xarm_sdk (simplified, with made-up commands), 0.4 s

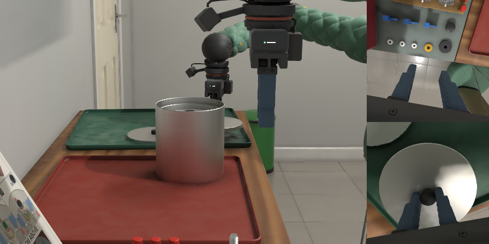R 557 -288 60, 0 0 -100, -17 -99 0, 24. L 451 636 287, 0 0 -100, 1 -100 0, 38. Base. Camera 486 1470 479, 9 -97 -24, -100 -9 0
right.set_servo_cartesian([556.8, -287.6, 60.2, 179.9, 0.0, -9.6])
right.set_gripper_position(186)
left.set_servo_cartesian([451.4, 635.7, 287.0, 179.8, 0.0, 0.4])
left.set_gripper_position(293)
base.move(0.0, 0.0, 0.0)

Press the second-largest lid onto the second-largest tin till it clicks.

right.set_servo_cartesian([561.7, -251.4, 153.0, 179.8, 0.1, -9.6])
right.set_gripper_position(0)
left.set_servo_cartesian([450.8, 635.7, 286.3, 179.8, 0.0, 0.3])
